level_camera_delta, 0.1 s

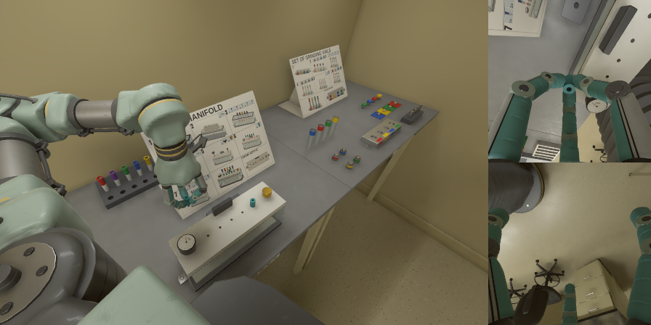R 530 170 -78, 0 100 0, 89 0 -45, 142, tips 0 -84 145, 73 42 146, -72 42 146. L -141 422 329, 0 100 0, 100 0 2, 9, tips 0 13 146, 12 -6 146, -10 -6 146. Base. Head 35 42. Camera 611, 0 68 74, 100 0 0

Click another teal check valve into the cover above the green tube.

R500500500t500500500i500500500m500499500 L565501504500503499491t500490495i487508493m511507493 B500500500 E500500
